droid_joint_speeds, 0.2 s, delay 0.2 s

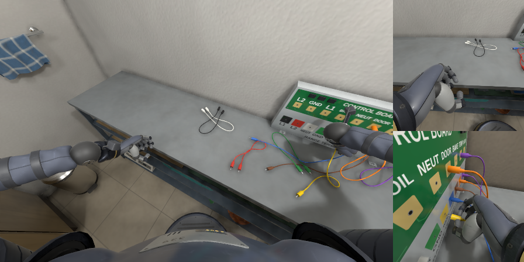R joints 91 83 -122 95 37 -76 168, 443 -665 72, 48 -31 -82, -54 -84 0, 2, tips 18 34 107, 19 57 109, 7 46 61, -10 44 55, -22 42 50. L joints 73 79 -104 128 52 -20 68, 411 182 90, -10 -57 -82, -98 18 0, 13, tips 17 -27 107, 17 -67 107, 7 -44 74, -10 -40 66, -22 -39 60. Torso joints 750. Base. Head -2 52. Camera 125 -3 595, 62 -2 -79, -3 -100 0

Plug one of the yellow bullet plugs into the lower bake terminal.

[-0.01, -0.04, 0.01, -0.08, 0.03, 0.04, -0.03, 1.00, 0.000, 0.000, 0.000, 0.000, 0.000, 0.000, 0.000, -0.002, 0.006, 0.000, 0.000, 0.000, 0.000, 0.000, 0.000, 0.00, -0.02, 0.00, -0.01, 0.01, 0.00, 0.00, 0.86, 0.000, 0.000, 0.000, 0.000, 0.000, 0.000, 0.000, 0.000, 0.000, 0.000, 0.000, 0.000, 0.000, 0.000, 0.000, 0.000, 0.000, 0.000, 0.00, 0.00, 0.00]
